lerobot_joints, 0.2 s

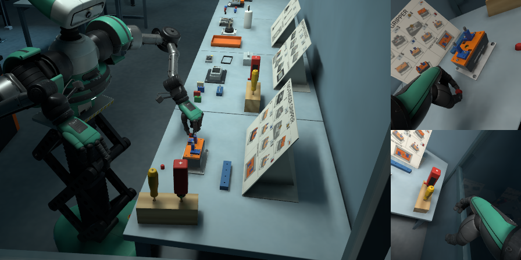R joints 137 101 -110 127 -99 80 -153, 399 -376 275, 0 0 -100, 100 1 0, 65, tips 15 6 124, 23 87 126, 6 87 125, -10 40 66, -21 39 59. L joints 64 68 -84 129 34 -58 62, 424 166 42, 1 -1 -100, -97 23 -1, 2, tips 15 -34 124, 16 -57 125, 7 -44 67, -9 -40 60, -20 -38 54. Torso joints 298. Base. Camera 975 -943 883, -36 75 -55, 90 43 0
{"right_j1.pos": 137.2, "right_j2.pos": 100.9, "right_j3.pos": -110.0, "right_j4.pos": 127.1, "right_j5.pos": -99.2, "right_j6.pos": 79.6, "right_j7.pos": -153.3, "right_grip.pos": 68, "right_thumb_x.pos": 15.0, "right_thumb_y.pos": 6.4, "right_thumb_z.pos": 124.2, "right_index_x.pos": 23.4, "right_index_y.pos": 87.0, "right_index_z.pos": 125.8, "right_middle_x.pos": 6.3, "right_middle_y.pos": 86.8, "right_middle_z.pos": 125.2, "right_ring_x.pos": -10.2, "right_ring_y.pos": 40.3, "right_ring_z.pos": 65.9, "right_little_x.pos": -21.5, "right_little_y.pos": 38.8, "right_little_z.pos": 59.2, "left_j1.pos": 64.2, "left_j2.pos": 67.6, "left_j3.pos": -84.2, "left_j4.pos": 129.0, "left_j5.pos": 34.1, "left_j6.pos": -57.9, "left_j7.pos": 61.6, "left_grip.pos": 2, "left_thumb_x.pos": 15.1, "left_thumb_y.pos": -33.5, "left_thumb_z.pos": 124.1, "left_index_x.pos": 16.0, "left_index_y.pos": -56.9, "left_index_z.pos": 125.0, "left_middle_x.pos": 6.5, "left_middle_y.pos": -43.7, "left_middle_z.pos": 67.3, "left_ring_x.pos": -9.4, "left_ring_y.pos": -40.0, "left_ring_z.pos": 60.1, "left_little_x.pos": -20.3, "left_little_y.pos": -38.4, "left_little_z.pos": 54.4, "t1.pos": 297.5, "forward.pos": 0.0, "left.pos": 0.0, "turn_left.pos": 0.0}

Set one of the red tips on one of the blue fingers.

{"right_j1.pos": 137.3, "right_j2.pos": 100.9, "right_j3.pos": -109.9, "right_j4.pos": 127.0, "right_j5.pos": -99.1, "right_j6.pos": 79.7, "right_j7.pos": -153.3, "right_grip.pos": 68, "right_thumb_x.pos": 14.3, "right_thumb_y.pos": 5.6, "right_thumb_z.pos": 124.7, "right_index_x.pos": 23.4, "right_index_y.pos": 86.9, "right_index_z.pos": 125.9, "right_middle_x.pos": 6.0, "right_middle_y.pos": 87.5, "right_middle_z.pos": 125.2, "right_ring_x.pos": -10.2, "right_ring_y.pos": 40.3, "right_ring_z.pos": 66.1, "right_little_x.pos": -21.2, "right_little_y.pos": 38.8, "right_little_z.pos": 59.2, "left_j1.pos": 71.5, "left_j2.pos": 66.9, "left_j3.pos": -83.5, "left_j4.pos": 131.1, "left_j5.pos": 41.8, "left_j6.pos": -62.8, "left_j7.pos": 60.1, "left_grip.pos": 0, "left_thumb_x.pos": 16.0, "left_thumb_y.pos": -41.6, "left_thumb_z.pos": 122.0, "left_index_x.pos": 17.0, "left_index_y.pos": -49.4, "left_index_z.pos": 122.5, "left_middle_x.pos": 6.5, "left_middle_y.pos": -43.6, "left_middle_z.pos": 67.0, "left_ring_x.pos": -9.6, "left_ring_y.pos": -40.3, "left_ring_z.pos": 60.0, "left_little_x.pos": -19.7, "left_little_y.pos": -38.4, "left_little_z.pos": 54.1, "t1.pos": 296.5, "forward.pos": -0.1, "left.pos": 0.0, "turn_left.pos": 0.0}
